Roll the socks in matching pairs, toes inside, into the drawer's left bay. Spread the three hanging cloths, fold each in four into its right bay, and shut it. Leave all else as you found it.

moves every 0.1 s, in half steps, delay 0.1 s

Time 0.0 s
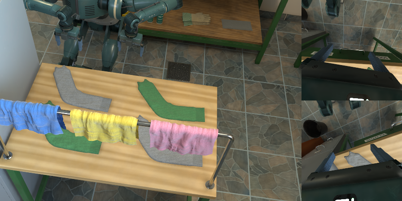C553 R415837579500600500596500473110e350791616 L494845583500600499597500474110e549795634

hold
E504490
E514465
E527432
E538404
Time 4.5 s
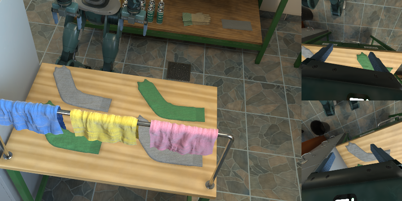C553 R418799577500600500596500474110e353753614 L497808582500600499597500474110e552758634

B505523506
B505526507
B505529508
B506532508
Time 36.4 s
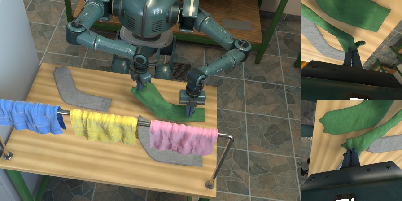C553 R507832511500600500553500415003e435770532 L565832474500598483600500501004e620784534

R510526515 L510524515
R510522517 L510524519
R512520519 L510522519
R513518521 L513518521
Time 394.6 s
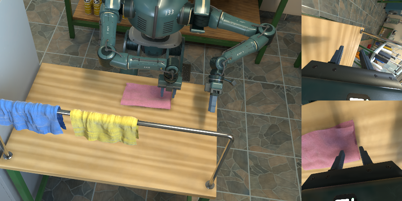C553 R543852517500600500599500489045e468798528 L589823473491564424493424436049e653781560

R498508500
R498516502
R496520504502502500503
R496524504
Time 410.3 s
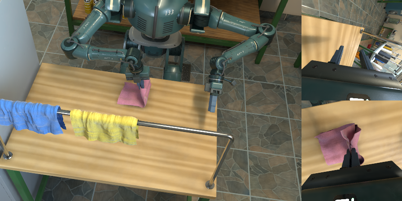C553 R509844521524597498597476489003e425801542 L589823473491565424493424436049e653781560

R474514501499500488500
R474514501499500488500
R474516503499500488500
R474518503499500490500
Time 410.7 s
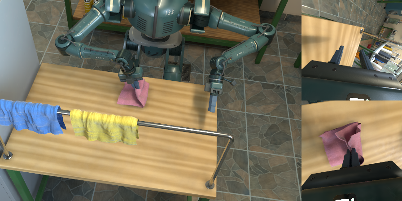C553 R504847522532595497594468489003e417804550 L589823473491565424493424436049e653781560

R476518503499500490500
R476520501499500490500
R476520501499500490500
R480520500499500492500
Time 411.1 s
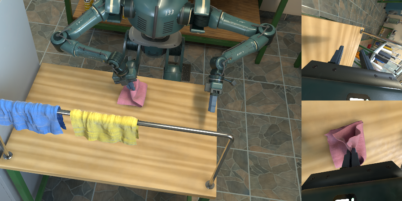C553 R499851522539592496591461490003e410806558 L589823473491565424493424436049e653781560

R486514502497500494500
R490510501500500496500
R496504500500500498500
hold
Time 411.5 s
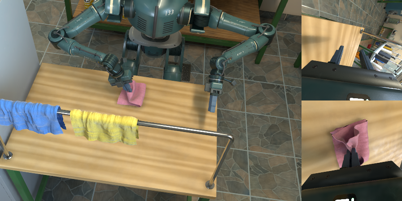C553 R495854522543590496590457490003e407807563 L589823473491565424493424436049e653781560

hold
hold
R498500500500500502500
R498500500500500504510
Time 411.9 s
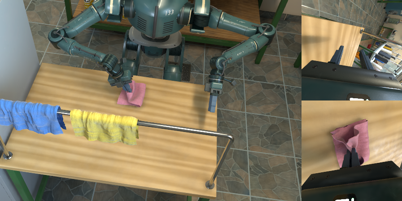C553 R495854522543590496590457490003e407807563 L589823473491565424493424436049e653781560

R498502500501500506506
R496502500501500508504
R494502501501500510500
R494502501501500512507
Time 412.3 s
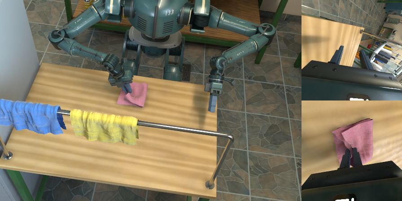C553 R494854523539592496592461490012e407807562 L589823473491565424493424436049e653781560

R494502501501500512500
R492502501501500512500
R490502501500500514500
R490504501500502514503
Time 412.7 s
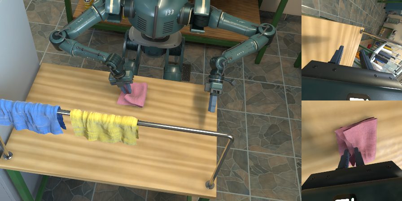C553 R493855523530595497595469490018e409806559 L589823473491565424493424436049e653781560

R488506501502500516500
R486506502504500516500
R486506502502500516500
R486506502502500514500
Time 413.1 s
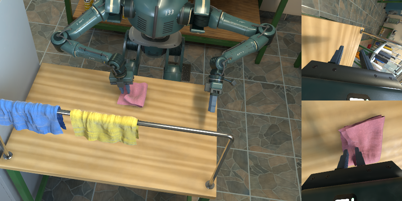C553 R490856523520598498597480489021e411805556 L589823473491565424493424436049e653781560

R486504502501500512500
R486502502501500510503
R486502502501500508500
R486502502501500508500
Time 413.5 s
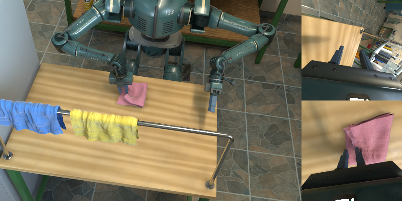C553 R487857523511599499599489489024e412805555 L589823473491565424493424436049e653781560

R484502502501500508500
R486500502501500506500e498488498
R488500501500500504500
hold
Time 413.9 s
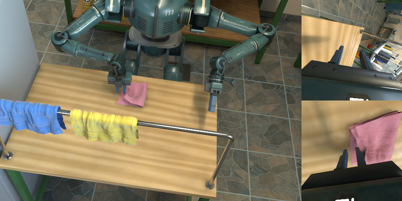C553 R484857524506600499599494489024e412803554 L589823473491565424493424436049e653781560

R496500500500500502500
hold
hold
hold
R500492500500500502503
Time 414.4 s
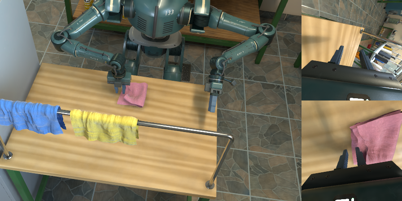C553 R484857524505600499599495489024e412803554 L589823473491565424493424436049e653781560

R500480502500500504515
R500466502501500506500
R500456500501500506515
R508458499501498506500
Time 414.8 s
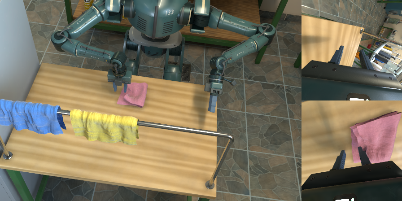C553 R483853524503600499599497489039e412801553 L589823473491565424493424436049e653781560

R522466498502498504513
R540474494
R549480490500502500505
R545488493
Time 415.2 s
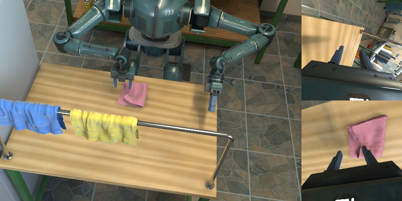C553 R488845523500600500599500490061e417798548 L589823473491565424493424436049e653781560

R532496496500500500500
R516498498
R506500499
hold
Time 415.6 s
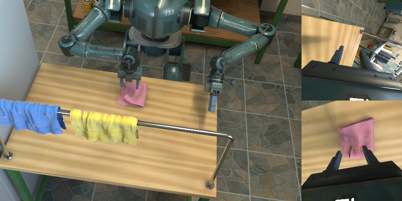C553 R495844522500600500599500489064e423798543 L589823473491565424493424436049e653781560

hold
R504504500
R510508497500500500494
R520514496
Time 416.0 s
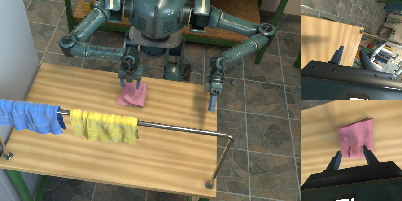C553 R496844522500600500599500489064e424798542 L589823473491565424493424436049e653781560

R528518495500500500493
R530524495
R526528495500500498496
R520530496
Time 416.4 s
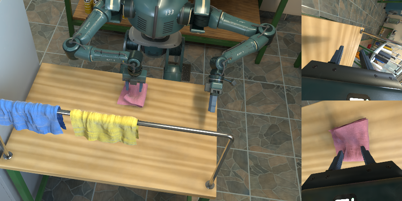C553 R501849521500600500599500489050e428800540 L589823473491565424493424436049e653781560

R516532496
R512532499
R510532499
R504524500
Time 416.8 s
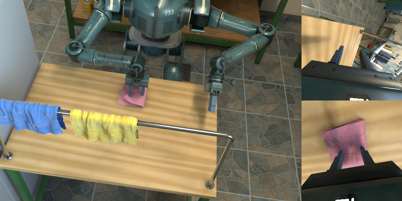C553 R504855520500600500599500489050e431804539 L589823473491565424493424436049e653781560

R502516500
R500508500
hold
hold
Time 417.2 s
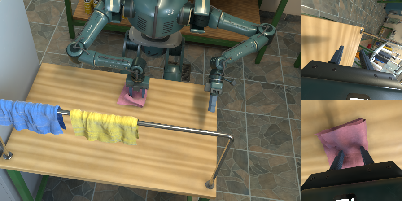C553 R505858520501600500599499489050e432806540 L589823473491565424493424436049e653781560

R500500500
hold
R500502500
hold
R500504500
R500504500
R500504500
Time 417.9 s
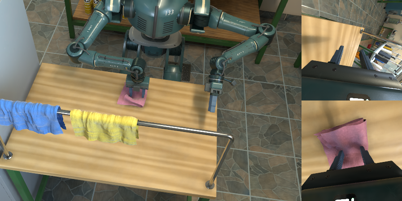C553 R505859520501600500599499489050e432806540 L589823473491565424493424436049e653781560

R500504500
R500504500
R500504500
R498504500
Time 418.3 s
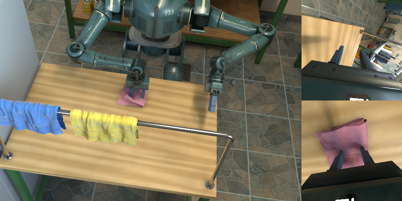C553 R505859520501600500599499489050e432807540 L589823473491565424493424436049e653781560

R494504501
R488502501
R482502502
R478504502
R478504502
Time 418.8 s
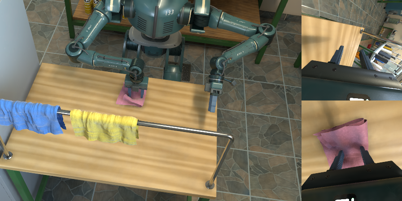C553 R503859520501600500599499489050e430806541 L589823473491565424493424436049e653781560

R478502502
R480502504
R484504504
R490504501
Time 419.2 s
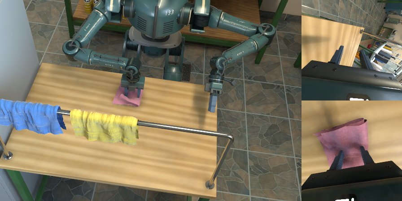C553 R499859521501600500599499489050e426806543 L589823473491565424493424436049e653781560

hold
hold
hold
R494504501
R488502501
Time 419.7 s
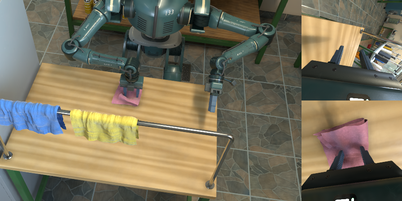C553 R497859521501600500599499489050e425806544 L589823473491564424493424436049e653781560

R478502504
R469504508
R461504510
R457502513
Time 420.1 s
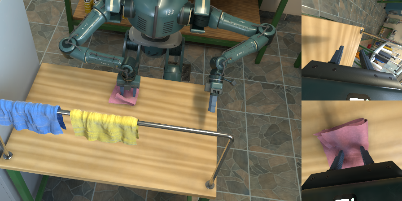C553 R493859522501600500599499489050e422806546 L589823473491564424493424436049e653781560

R455502513
R453504511
R453504511
R453502511
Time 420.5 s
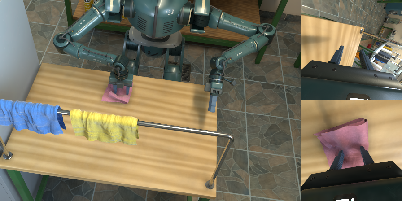C553 R484859525501600500599499489050e414804552 L589823473491564424493424436049e653781560

R453502513
R455504513
R455504513
R455502511500500502500
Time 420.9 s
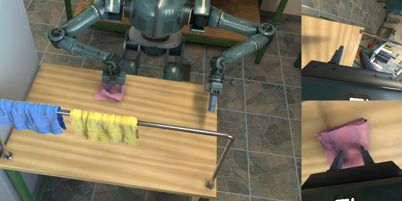C553 R475859527501600500599499489050e407803560 L589823473491564424493424436049e653781560

R453502511
R453504511
R453504513
R455502513
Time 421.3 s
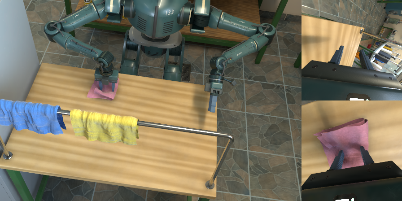C553 R465859529500600500599500489050e402800568 L589823473491564424493424436049e653781560

R455502513
R455504511
R455504511
R453502513
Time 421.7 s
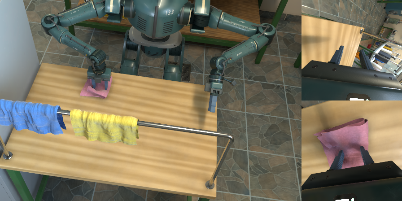C553 R456859532500600500599500489050e397798576 L589823473491564424493424436049e653781560

R453502513
R453504513
R453504511
R455502511
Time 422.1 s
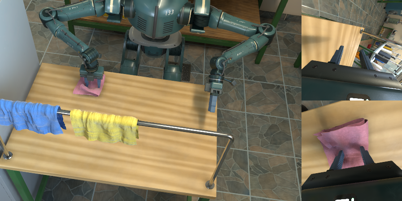C553 R447859534500600500599500489050e394795585 L589823473491564424493424436049e653781560

R455502513
R453504513
R455502511
R455502511
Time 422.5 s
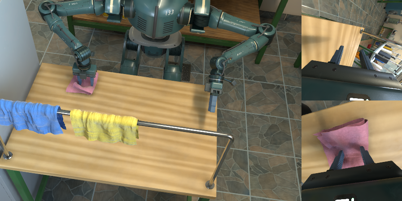C553 R438859537500600500599500489050e392791593 L589823473491564424493424436049e653781560

R463504510
R473502507
R484502504
hold
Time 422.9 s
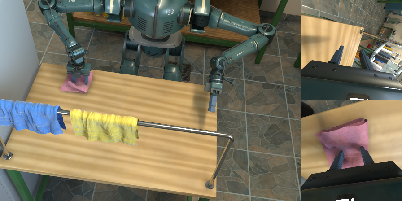C553 R431859538500600500599500489050e391789599 L589823473491564424493424436049e653781560

hold
hold
R498490500500498500500 L496498498498500500500
R500474500500494500500 L490498497496500500500
R502450496500488500500 L483496494494500501500
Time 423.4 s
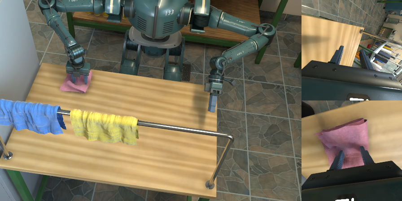C553 R431858538500600500600500490050e391788600 L588822473491564424493423437049e653781560

R505434491500482502497 L477496491492500501500
R506436485498478504500 L472494487488500501500
R510450481497476508500 L470492485486500502500
R513460472495474513500 L468492483486500502500
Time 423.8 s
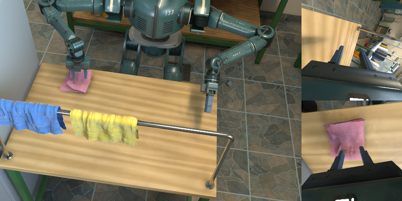C553 R432846536498600499600502504047e391787599 L583821471491558419493419442049e651781556

R516466464496472515500 L470492483486500502500
R519470456494470517500 L472494481486498502500
R523474449494470517503 L472494481486500502500
R526476445494472517500 L470492481486500502500
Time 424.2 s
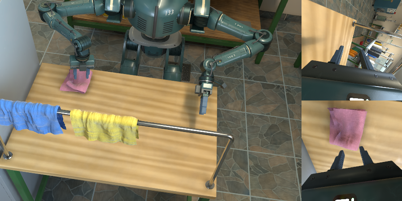C553 R436839528488599494596513524047e392789589 L577820467491550414494413451049e648782550

R528478443494472517500 L470492481486500504500
R528480443494472517500e526498431 L470492481486500504500
R528480443494472517500 L470492481486500502500
R528480443494470517500 L470490481484500502500
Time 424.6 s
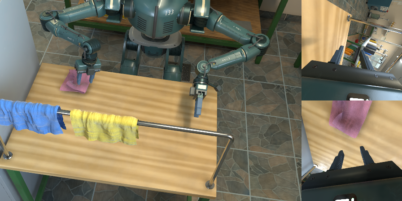C553 R441834516478597486587526543050e397790575 L571818463490541409496409459049e644784545

R528482445492470517500 L470492481484500502500
R525482449488474517500 L472492483486500502500
R523480451486478518500 L470492485486500502500e477502474
R521480453482480516500 L470490485484500502500e475504475
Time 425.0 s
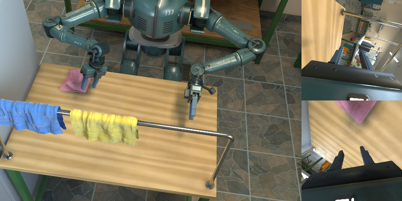C553 R447830505470592475572539557050e402790563 L564816459490531405497405470049e639787539

R523480453478482517500 L470490483484500502500
R523480455474482517500 L470492485486500502500
R523478455474482517500 L470490485484500502500
R521480457476484517500 L470490487484500502500
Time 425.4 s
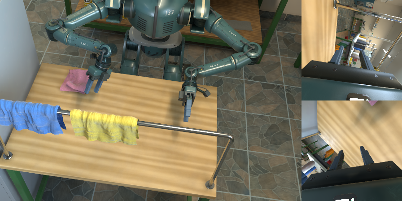C553 R452826495464582456559557558050e406789557 L558814456490520403498402480049e634788534

R521480457476484517500 L470492487484500502500
R522480459476484517500 L470490485484500502500
R522480459476482517500 L468490487484500502500
R522480459476482517500e513494487 L468490487484500502500
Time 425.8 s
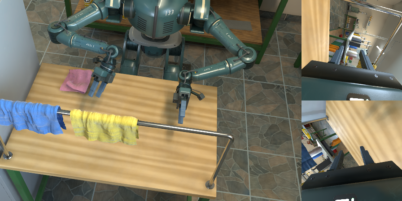C553 R456821486461568438544573552050e410789553 L552812453489508401499400492049e628791530

R522480459474482517500e509490489 L470490487484500502500
R522480461474484517500e509496489 L472490487486500502500
R520482462476484517500 L472490487486500502500
R520482462476484517500 L470490487484500502500
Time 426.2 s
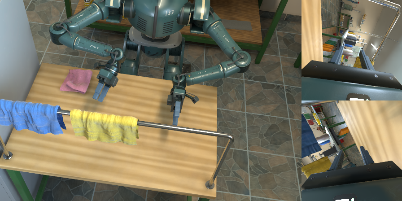C553 R461817478462550422528586542050e412788550 L545810450490497401500400503049e622794526

R518484464476482517500 L471492489484500502500
R518484464476482517500 L473492489484500502500
R518484464476484517500 L475490489484502502500
R516482464473488513500 L474490487484502502500e470504487
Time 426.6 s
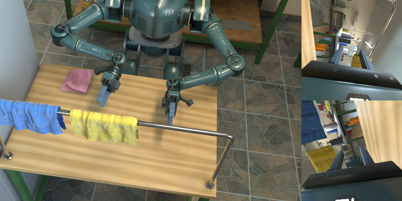C553 R465814470467531411513595528050e414789549 L540808448490486402501401514049e615797523

R516482464469490510500 L474492487484500502500
R514484464469492508500 L473490489484500502500
R512484466469492508500 L475492489484500502500
R514482466467492508500 L477490489484500502500
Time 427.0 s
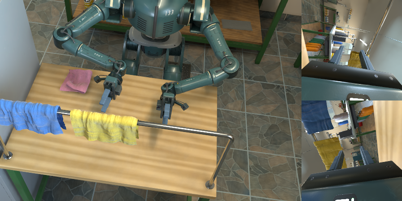C553 R468810462472509404504600508050e416791547 L534806445489474404503403526049e609799520

R512484466467492508500e517512488 L477492489484500502500
R513484468467492508500e521512486 L475492489484500502500
R513484468468492506500e521512486 L475492491484500502500
R513486468468492506500 L475490491484500502500
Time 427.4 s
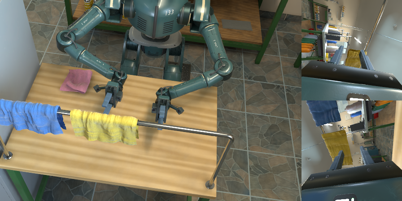C553 R471806455478484404499599484050e419794545 L529804442490463408504407537049e602801519

R511486471469492508500 L479490490484500502500
R511486471467492508500 L479492490482500504500
R509486471467494508500 L477492491482500504500
R509488473469494508500 L477492491484500502500
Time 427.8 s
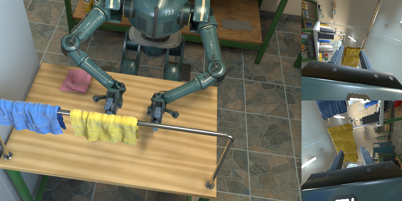C553 R473803449485461409496592461050e425798541 L524803440491451413506413548049e594804518

R508490477471492507500 L481492492486500502500
R506494483478494504500 L485496494490500501500
R505494489486496504500 L489498495494500501500
R502496496 L496498498
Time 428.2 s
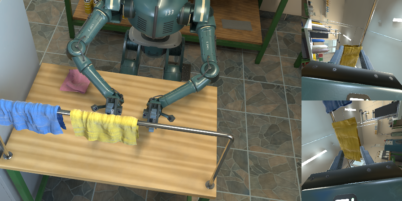C553 R475802444491444418494583444050e431801538 L520801439491444418506417556049e587805517

L500498500498500500500
R500500500
hold
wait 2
B500498500
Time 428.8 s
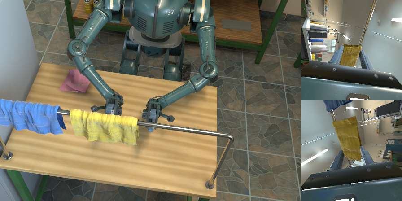C553 R475801444491443419494582443050e432801538 L520801439491442419507418557049e586806517

B500491500
B501483500
B501475500
B501472501
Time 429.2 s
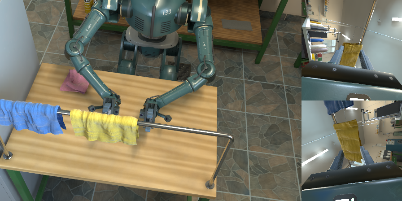C553 R470801444491443419494582443050e429801538 L516801439491442419507418557049e583806517

B500474501
B500479501
B500487500
hold
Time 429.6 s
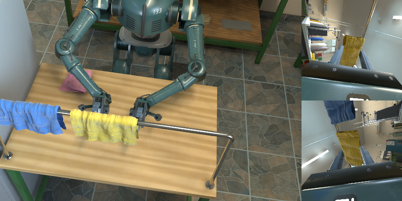C553 R460801445492443419494582443050e418801539 L505801440491442419506418557049e572806519

hold
hold
hold
hold
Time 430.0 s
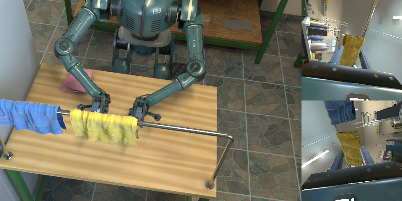C553 R460801445492443418494582443050e417801539 L505801440492443419506418557049e571806519

hold
R499498494 L499498494
R496494484502500500500 L496494486502500500500
R493488471 L495486474
R489486459504500500500 L494480466504500500500
